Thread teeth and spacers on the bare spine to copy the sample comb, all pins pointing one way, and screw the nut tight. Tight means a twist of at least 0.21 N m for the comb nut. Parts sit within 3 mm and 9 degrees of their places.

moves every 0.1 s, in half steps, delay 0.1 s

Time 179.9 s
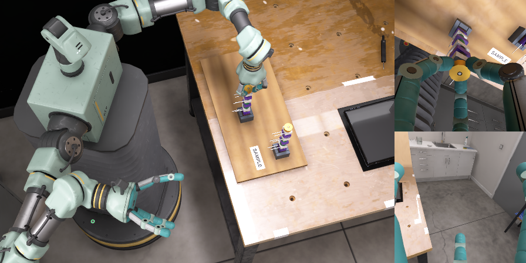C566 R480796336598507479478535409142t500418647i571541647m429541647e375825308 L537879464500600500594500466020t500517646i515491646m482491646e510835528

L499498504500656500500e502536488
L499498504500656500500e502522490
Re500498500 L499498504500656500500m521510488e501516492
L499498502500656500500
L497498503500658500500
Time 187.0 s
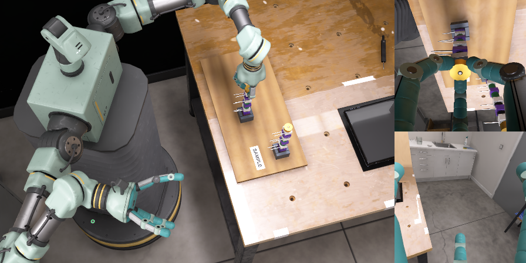C566 R480796336598507479478535409142t500418647i571541647m429541647e376825308 L537879464500600500586500550020t500517646i516492646m483491646e509828528

L497498501500656500500i477512486
L497498503498656499500
L497498503498656499500
L497498503498656499500
L499498502501654498500
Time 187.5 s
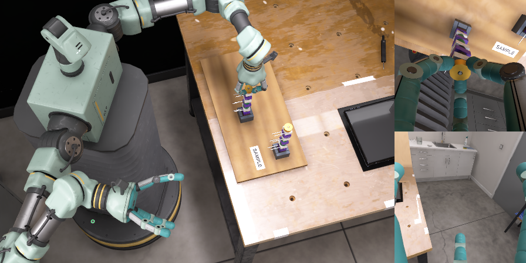C566 R480796336598507479478535409142t500418647i571541647m429541647e376825308 L537879464500600500587500450020t500517646i515492646m483491646e510837527

L497498501500652500500
L499498502500650500500e503536482
L499498504500650500500
L499498504500652500500
L497498503500652500500
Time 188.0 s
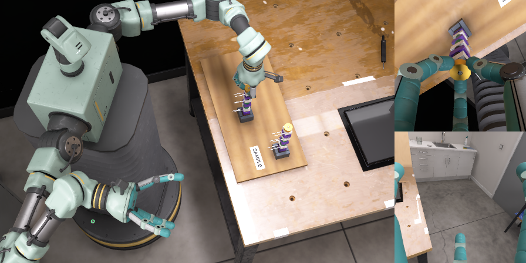C566 R480796336598507479478535409142t500418647i571541647m429541647e376825308 L537879464500600500503500400020t500517646i515492646m483491646e511845525

L497498503500622500500
L499498504500576500500
hold
L499498502
hold
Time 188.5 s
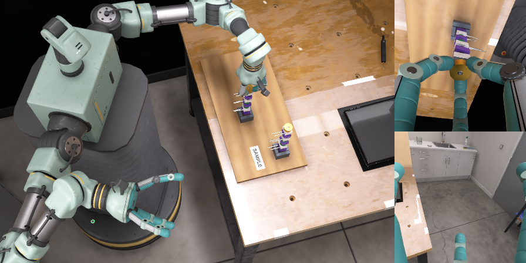C566 R480796336598507479478535409142t500418647i571541647m429541647e376825308 L537880464500600500443500418020t500517646i515492646m483491646e511849522

hold
Lt500485492i479510488m522510487
L497496503498494499500t500493497i490505496m510505495
L497496503498482499500t500501500i500500501m499500500e500488504
L497496503498464499500t500502500i501499500m499499500
L499498504500426500500t500503500i502499500m498499500
L499498504500392500500t500503500i503498499m497499500
